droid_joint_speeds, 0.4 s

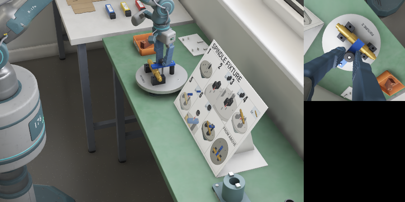R joints -29 47 82 0 52 -20, 589 314 114, -1 -1 -100, -76 65 0, 25. Torso joints 178. Base. Camera 756 -1378 1235, -9 78 -62, 99 12 0

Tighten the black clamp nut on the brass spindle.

[0.01, 0.06, -0.12, 0.01, 0.07, 2.21, 1.00, 0.000, 0.000, 0.000, 0.000]
